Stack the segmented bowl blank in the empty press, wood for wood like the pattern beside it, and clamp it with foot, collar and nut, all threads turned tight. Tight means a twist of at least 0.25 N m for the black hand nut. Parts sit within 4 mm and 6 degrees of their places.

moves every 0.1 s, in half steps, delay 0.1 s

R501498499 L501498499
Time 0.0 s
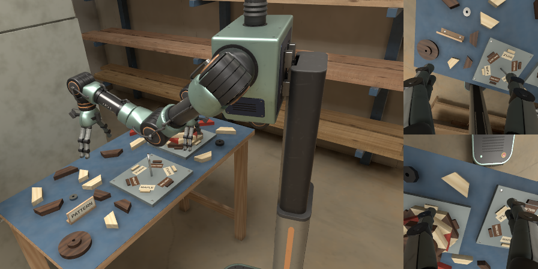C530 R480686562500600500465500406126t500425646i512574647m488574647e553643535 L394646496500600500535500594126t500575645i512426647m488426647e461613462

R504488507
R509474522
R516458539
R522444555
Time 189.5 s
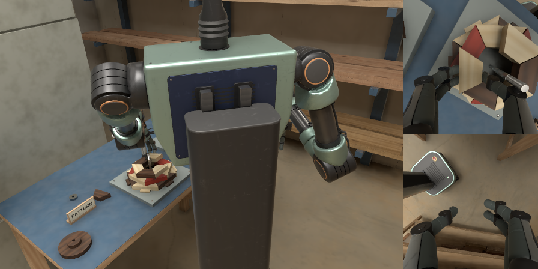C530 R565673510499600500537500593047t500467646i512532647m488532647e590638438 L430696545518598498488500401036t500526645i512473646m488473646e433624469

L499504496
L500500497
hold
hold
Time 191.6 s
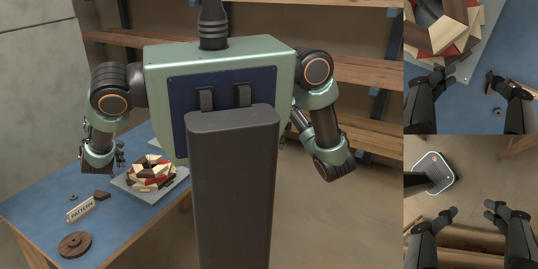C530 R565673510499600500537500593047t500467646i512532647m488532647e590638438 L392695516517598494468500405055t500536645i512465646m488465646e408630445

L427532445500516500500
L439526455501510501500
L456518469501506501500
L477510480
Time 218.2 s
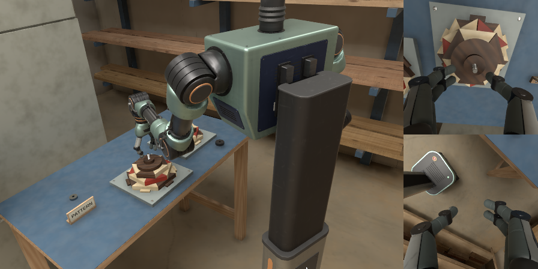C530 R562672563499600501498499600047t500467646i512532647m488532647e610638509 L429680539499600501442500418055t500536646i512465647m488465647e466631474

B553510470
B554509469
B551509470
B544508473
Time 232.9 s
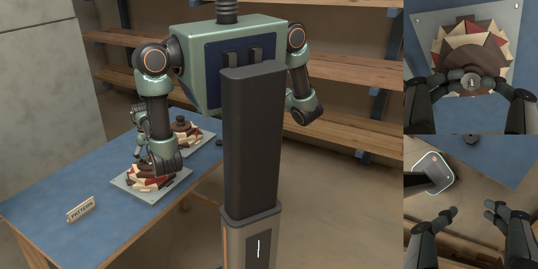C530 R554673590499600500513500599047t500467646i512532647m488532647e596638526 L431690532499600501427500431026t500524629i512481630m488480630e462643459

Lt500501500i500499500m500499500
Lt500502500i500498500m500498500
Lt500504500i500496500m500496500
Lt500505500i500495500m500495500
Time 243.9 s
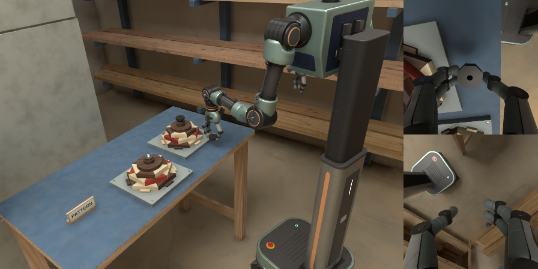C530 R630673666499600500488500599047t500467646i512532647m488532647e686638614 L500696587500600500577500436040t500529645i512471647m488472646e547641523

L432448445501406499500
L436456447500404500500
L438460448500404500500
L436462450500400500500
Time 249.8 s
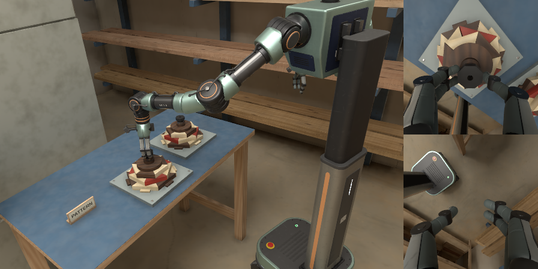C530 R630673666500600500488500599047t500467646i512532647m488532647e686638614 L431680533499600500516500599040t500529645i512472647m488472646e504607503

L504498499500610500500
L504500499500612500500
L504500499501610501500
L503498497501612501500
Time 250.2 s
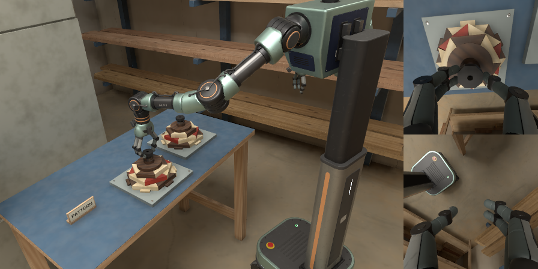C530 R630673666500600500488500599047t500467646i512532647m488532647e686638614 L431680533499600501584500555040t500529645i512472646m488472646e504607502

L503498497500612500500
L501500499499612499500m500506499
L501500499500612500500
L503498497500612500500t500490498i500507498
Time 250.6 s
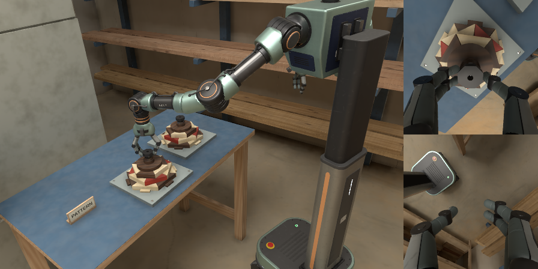C530 R630673666499600500488500599047t500467646i512532647m488532647e686638614 L431680532501600501594500465040t500529646i512472646m488472646e504607503

L503498497500612500500
L501500499500612500500
L501500499500612500500
L501498499500612500500
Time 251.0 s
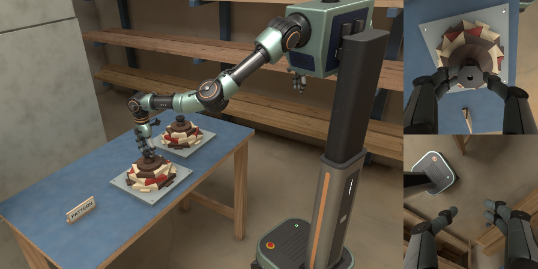C530 R630673666499600500488500599047t500467646i512532647m488532647e686638614 L431680532501600500545500411040t500529646i512472646m488472646e504607504

L501498499500610500500
L501500499500612500500
L501498499501610501500
L503498500501610501500
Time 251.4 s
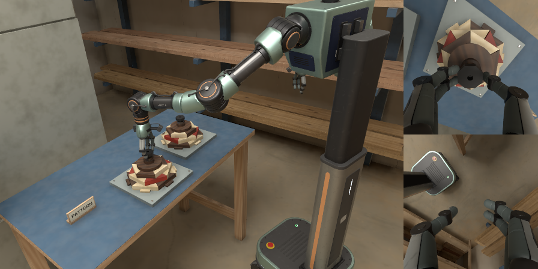C530 R630673666500600500488500599047t500467646i512532647m488532647e686638614 L431680532501600500464500407040t500529646i512472646m488472646e504607504

L503500500499612501500
L503500500499612501500
L503498500500614500500
L503498500500614500500
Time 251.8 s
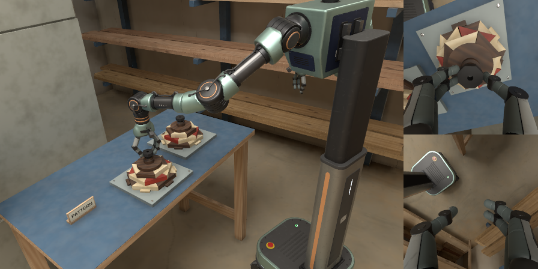C530 R630673666500600500488500599047t500467646i512532647m488532647e686638614 L431680532500600499406500466040t500529646i512472646m488472646e504608504

L503500500500602500500
L503498500500580500500
L503498500500546500500
L503500500500518500500
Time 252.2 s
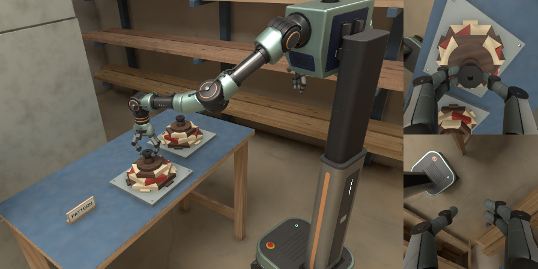C530 R630673666500600500488500599047t500467646i512532647m488532647e686638614 L431681532500600499403500524040t500529646i512472646m488472646e504608504

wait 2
Lt500495499i500504499m500503499
Lt500499500i500501500m500501500
Lt500501500i500499500m500499500
L503498500499494501500t500503500i500497500m500497500
L503498500499468501500t500504500i500496500m500496500
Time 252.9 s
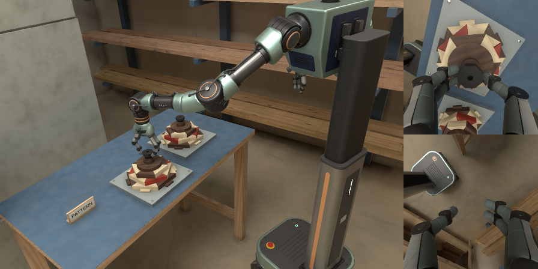C530 R630673666500600500488500599047t500467646i512532647m488532647e686638614 L431681532500600499403500524043t500531646i512470646m488470646e504608504

L503498497501438501500t500506500i500494500m500494500
L503498497501412501500i500496500m500496500
L503496497500396500500
L503496500500390500500t500501499
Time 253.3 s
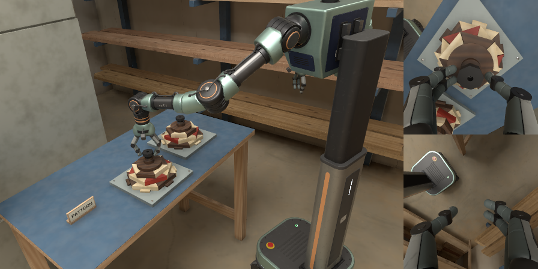C530 R630673666500600500488500599047t500467646i512532647m488532647e686638614 L431681532500600499404499472053t500536646i512466646m488466646e504608504

L503496500501390501500
L504498499501388501500
L504498499500388500500
L504496499500386500500
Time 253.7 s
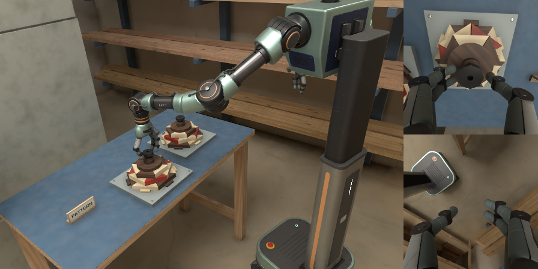C530 R630673666500600500488500599047t500467646i512532647m488532647e686638614 L431681532500600499457499410054t500537645i512465646m488466646e504608504

L503496500501390501500
L504498499501388501500
L504496499503386500500
L503496500503388500500
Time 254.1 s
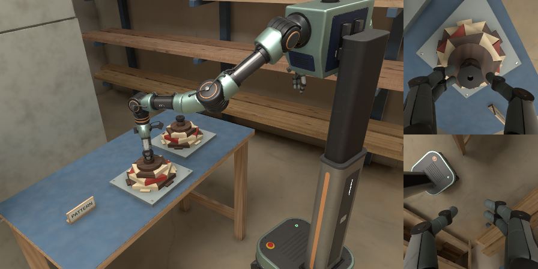C530 R630673666500600500488500599047t500467646i512532647m488532647e686638614 L431681532500600500539500408054t500537645i512465646m488466646e504607503

L503498500500388500500
L504498502500386500500
L503496503500386500500
L503496500500388500500
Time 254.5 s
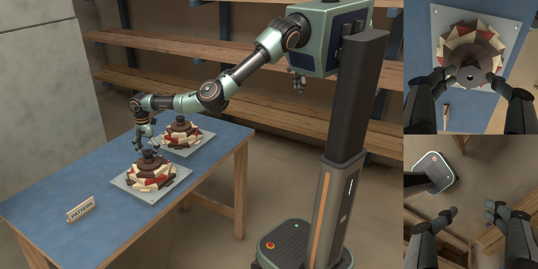C530 R630673666500600500488500599047t500467646i512532647m488532647e686638614 L431681532500600500595500469054t500537645i512465646m488466646e504607503

L503498500501388501500
L501498499501386501500
L501498499500388500500
L503496500500388500500
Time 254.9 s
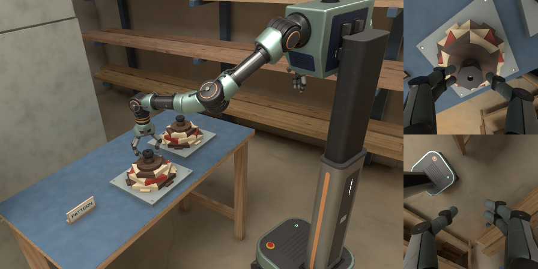C530 R630673666500600500488500599047t500467646i512532647m488532647e686638614 L431681532499600500586501552054t500537645i512465646m488466646e504608503

L503496500501388501500
L501496499501388501500
L503498497500390500500
L504498499500390500500t500497500i500503500m500503500
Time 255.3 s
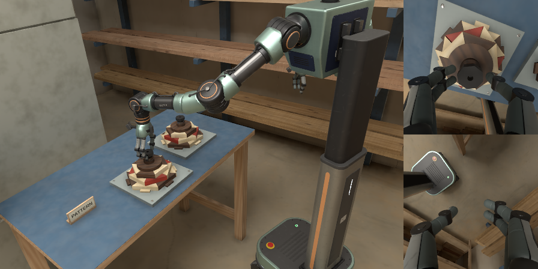C530 R630673666500600500488500599047t500467646i512532647m488532647e686638614 L431681532499600500518500598054t500537645i512465646m488466646e504608503

L503498500501400501500t500496500i500505500m500505500
L501498499501420501500t500496500
L501496499500452500500t500496500i500504500m500505500
L503496500500482500500t500496500i500504500m500504500
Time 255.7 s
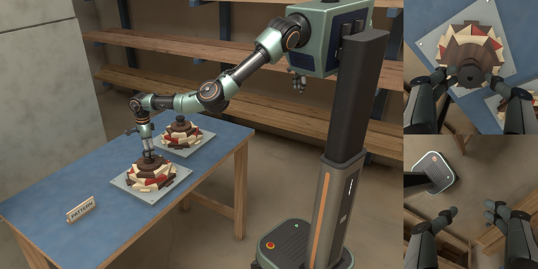C530 R630673666500600500488500599047t500467646i512532647m488532647e686638614 L431681532499600499453500588046t500533645i512469646m488470647e504608503

Lt500496500i500504500
L503496500500504500500t500498500i500501500
L503498500500530500500t500490498i500507499m500509498
L503498500500560500500t500482495i500513497m500515496
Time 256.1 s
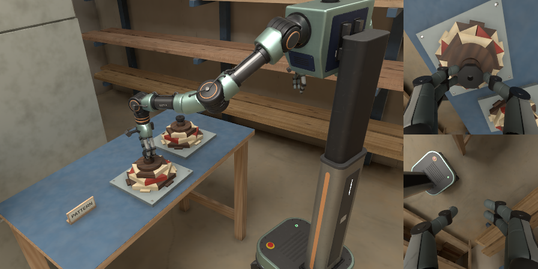C530 R630673666500600500488500599047t500467646i512532647m488532647e686638614 L431681532499600499458500591041t500530645i512472646m488471647e504608503

L503498500500586500500t500481494i500515496m500516496
L504496499500604500500t500483495
L504496499500612500500t500485496i500512497m500514497
L504496499499612501500t500486496i500511497m500513497
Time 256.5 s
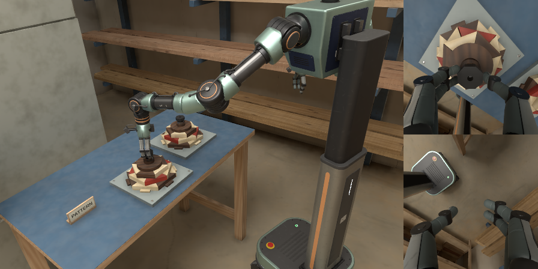C530 R630673666500600500488500599047t500467646i512532647m488532647e686638614 L431681532499600500518500598039t500529645i512473646m488472646e504608503

L504496499499614501500t500487497i500510498m500512498
L504496499500612500500
L504496499500612500500t500488497i500509498m500511497
L504498499500610500500m500511497
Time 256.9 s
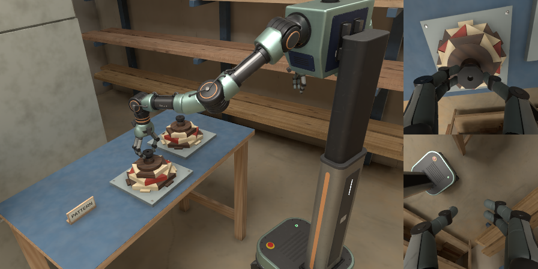C530 R630673666500600500488500599047t500467646i512532647m488532647e686638614 L431681533499600501587500550040t500529645i512473646m488472647e504607502

L504498499500612500500t500489497i500508498m500510497
L504498499500614500500m500509498
L504498499499610501500t500490498
L503498497499610501500
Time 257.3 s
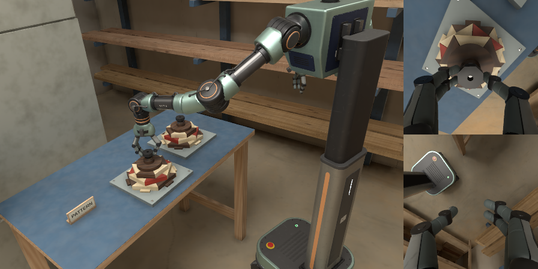C530 R630673666500600500488500599047t500467646i512532647m488532647e686638614 L431681532500600501595500468040t500529645i512473646m488472647e504607502

L503496497499612499500
L503498497499614499500
L501498499500614500500
L503496497501612501500i500507499
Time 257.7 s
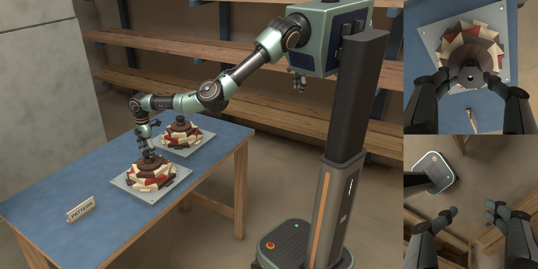C530 R630673666500600500488500599047t500467646i512532647m488532647e686638614 L431681532501600500539500408040t500530645i512473646m488472647e504608504

L501498499499612501500
L501498499499614501500
L501498499500610500500t500494499i500505499m500507499
L501498499500610500500
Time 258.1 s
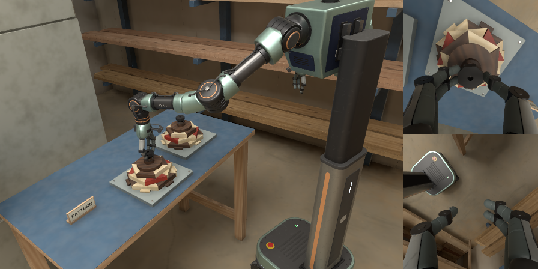C530 R630673666500600500488500599047t500467646i512532647m488532647e686638614 L431681532500600499456500410040t500529645i512473647m488472647e504608504

L501498499499612501500m500506499
L501498499499614501500i500504499
L501498499500614500500
L501498501500600500500
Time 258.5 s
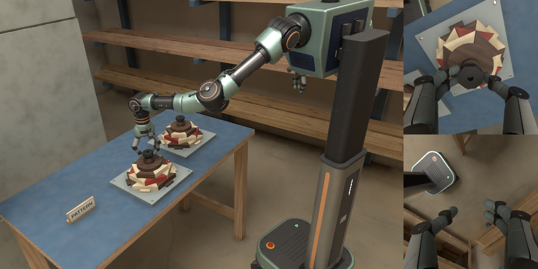C530 R630673666500600500488500599047t500467646i512532647m488532647e686638614 L431681532500600499404499473041t500530646i512473647m488472647e504608503

L503498500500582500500
L503498500500554500500
hold
hold
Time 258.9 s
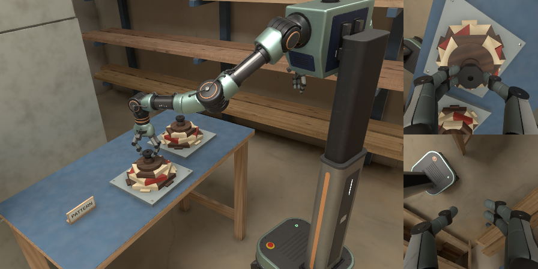C530 R630673666500600500488500599047t500467646i512532647m488532647e686638614 L431681532500600499403500524041t500530646i512473647m488472647e504608504

Lt500495499m500505499
Lt500498500i500502500m500502500
Lt500501500i500499500m500499500
L503498500500496500500t500502500i500498500m500498500
L503498500500468500500t500503500i500497500m500497500
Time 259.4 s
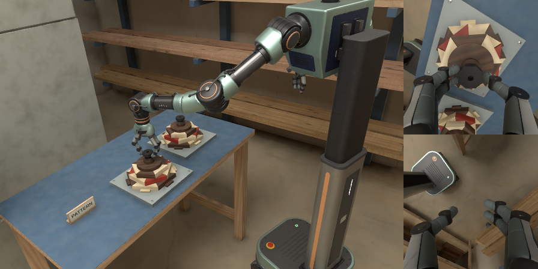C530 R630673666500600500488500599047t500467646i512532647m488532647e686638614 L431681532500600499403500523043t500532646i512471647m488470647e504608504

L503498500500438500500t500504500i500496500m500496500
L503496497500412500500t500504500i500494500m500495500
L503496497500396500500
L503498497500390500500
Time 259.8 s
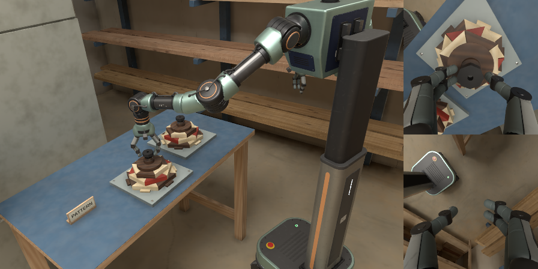C530 R630673666500600500488500599047t500467646i512532647m488532647e686638614 L431681532500600499408500462052t500536646i512466647m488466647e504608504

L504498499500388500500
L506496500501388501500
L504496499501386501500
L503498497500388500500
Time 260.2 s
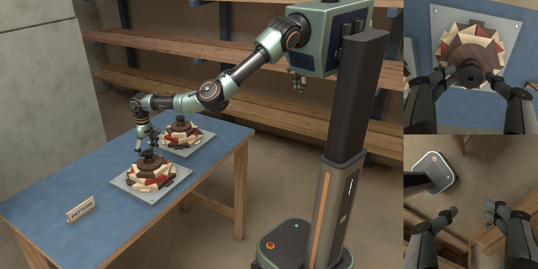C530 R630673666500600500488500599047t500467646i512532647m488532647e686638614 L431681532500600500468500405054t500536646i512465647m488465647e504608503

L503496500500386500500
L504496502500388500500
L503498500500386500500
L503498500501390501500
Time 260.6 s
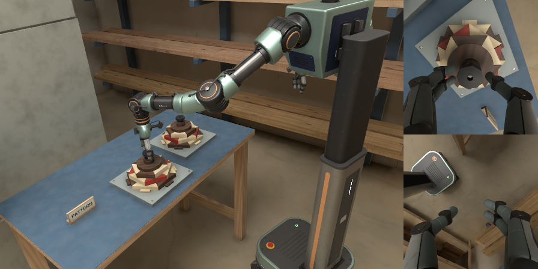C530 R630673666500600500488500599047t500467646i512532647m488532647e686638614 L431681532501600500551500414054t500536646i512465647m488465647e504608503

L503496500501390501500
L503496500500386500500
L503498500501386499500
L503498500501388501500
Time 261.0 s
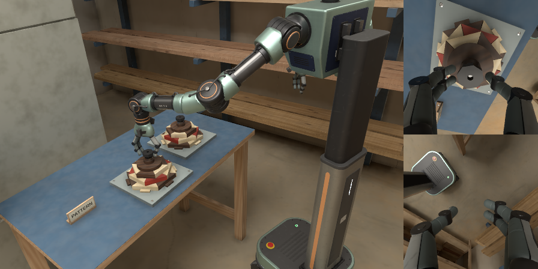C530 R630673666500600500488500599047t500467646i512532647m488532647e686638614 L431681532500600501598500482054t500536646i512465647m488465647e504608503

L503496500501390501500
L503496500500388500500
L503498500500386500500
L503498500501388501500
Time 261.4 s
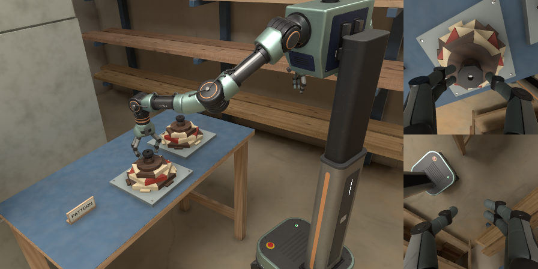C530 R630673666500600500488500599047t500467646i512532647m488532647e686638614 L431681532499600500579501561054t500536646i512465647m488465647e504608503

L503498500501388501500
L501496499500386500500
L501496499501386499500
L501498499501388501500t500496500i500503500m500504500
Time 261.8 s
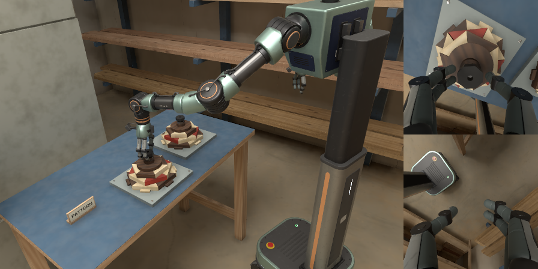C530 R630673666500600500488500599047t500467646i512532647m488532647e686638614 L431681532499600500506500600054t500536646i512465647m488465647e504608503

L501498499500400500500t500495500i500505500m500506500
L504496499500420500500t500494500i500505500
L504496499500454500500t500494500i500505500m500506500
Lt500498499i500502499m500503499
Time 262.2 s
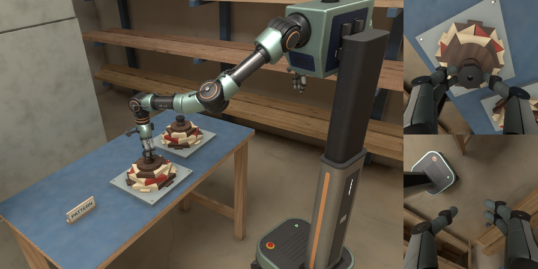C530 R630673666500600500488500599047t500467646i512532647m488532647e686638614 L431681532499600499449500586043t500530646i512470647m488471647e504608503

L503498500500498500500t500492498i500505499m500506498
L501498499500502500500t500487496i500509498m500510497
L501496499501528501500t500485496i500510498m500511497
L503496500500560503500t500485496i500511498m500512497
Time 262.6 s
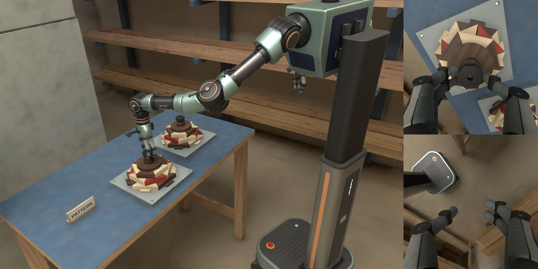C530 R630673666500600500488500599047t500467646i512532647m488532647e686638614 L431681532499600500462500592039t500529645i512472646m488472646e504608503

L504496499499588501500i500510498
L504496499500604500500t500488497i500509498m500511498
L503496500500610500500m500510498
L503496500500612500500t500489497i500508498m500509498
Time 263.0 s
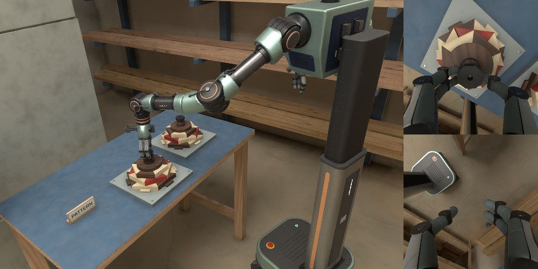C530 R630673666500600500488500599047t500467646i512532647m488532647e686638614 L431681532499600500528500596039t500529645i512472646m488472646e504608502

L504496499500612500500
L504496499500614500500t500490497i500507498
L503496500499614501500
L503496500499614501500m500508498
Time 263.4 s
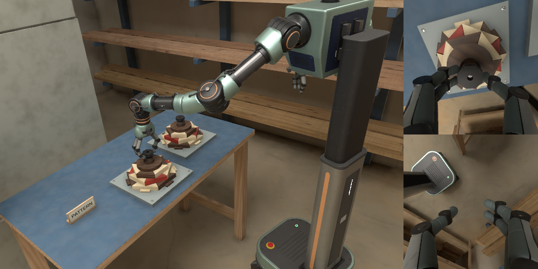C530 R630673666500600500488500599047t500467646i512532647m488532647e686638614 L431681532499600500590501543040t500529645i512472646m488473646e504608502

L504496499500614500500t500489497m500509498
L504496499500614500500t500488497i500508498
L503496500500612500500
L503496500500614500500
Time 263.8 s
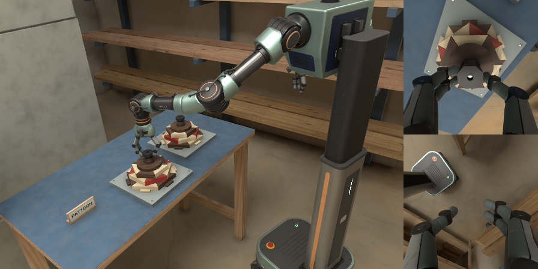C530 R630673666500600500488500599047t500467646i512532647m488532647e686638614 L431681532500600501591500459039t500529645i512472646m488472646e504608503

L504496499499612501500
L504496499499614501500
L503496500499612499500
L503496500499612499500
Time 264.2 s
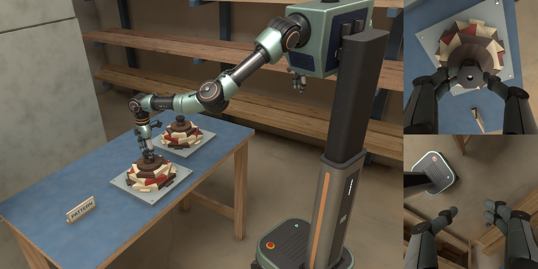C530 R630673666500600500488500599047t500467646i512532647m488532647e686638614 L431682532501600500529500404039t500529645i512472646m488472647e504608504

L504496499500612500500
L504496499499612501500
L504496499499614501500
L504496499500614500500
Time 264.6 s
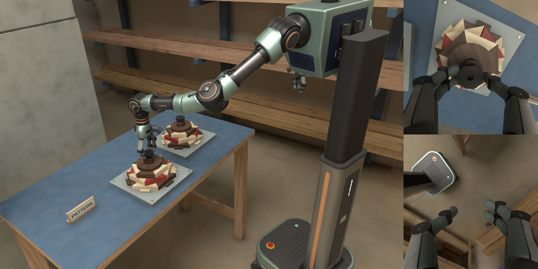C530 R630673666500600500488500599047t500467646i512532647m488532647e686638614 L431682532500600499447499415039t500529645i512472646m488472647e504608504

L504496499500612500500
L503496500500614500500
L503496500499612501500
L504496499499600501500
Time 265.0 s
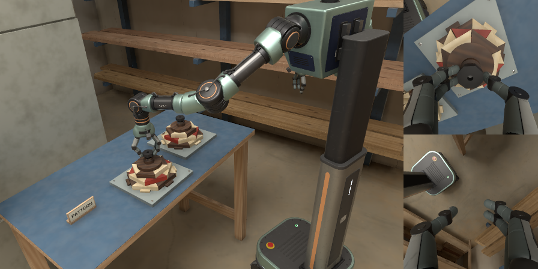C530 R630673666500600500488500599047t500467646i512532647m488532647e686638614 L431682532500600499401500483039t500529645i512472646m488472646e504608504

L504496499500584500500
L504496499500552500500
L503496497500520500500
hold
